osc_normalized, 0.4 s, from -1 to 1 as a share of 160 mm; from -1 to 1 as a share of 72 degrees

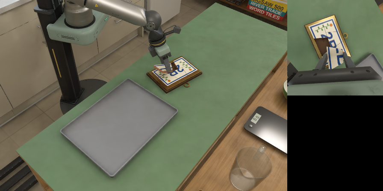R 568 -263 85, 32 5 -95, 55 -82 15, 51. Camera 693 -1129 864, -16 64 -75, 96 27 2

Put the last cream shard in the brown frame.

[0.060, 0.324, -0.129, 0.122, 0.003, 0.194, 0.25]
